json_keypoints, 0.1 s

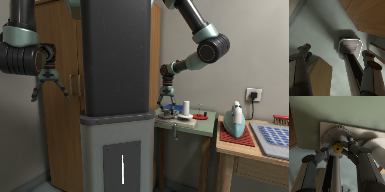R 265 -361 70, 0 0 -100, -55 -83 0, 17, tips 0 -17 145, 12 17 147, -12 17 147. L 349 258 159, 0 0 -100, 0 -100 0, 126, tips 0 75 145, 12 -74 147, -12 -74 147. Base. Camera -566 83 315, 93 -34 -17, -34 -94 2
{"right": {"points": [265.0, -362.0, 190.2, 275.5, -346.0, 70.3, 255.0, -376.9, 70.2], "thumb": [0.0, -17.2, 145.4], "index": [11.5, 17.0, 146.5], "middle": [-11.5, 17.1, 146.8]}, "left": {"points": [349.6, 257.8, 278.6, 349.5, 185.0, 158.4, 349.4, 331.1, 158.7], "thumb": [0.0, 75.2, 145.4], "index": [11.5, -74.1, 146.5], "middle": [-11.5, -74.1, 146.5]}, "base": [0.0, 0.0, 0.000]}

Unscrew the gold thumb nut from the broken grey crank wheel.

{"right": {"points": [264.4, -361.5, 190.4, 265.2, -349.9, 70.4, 263.3, -371.9, 70.4], "thumb": [0.0, -1.6, 138.7], "index": [11.5, 6.3, 142.7], "middle": [-11.5, 4.5, 142.8]}, "left": {"points": [349.4, 257.6, 278.6, 349.5, 184.9, 158.4, 349.4, 331.0, 158.8]}, "base": [0.0, 0.1, 0.000]}
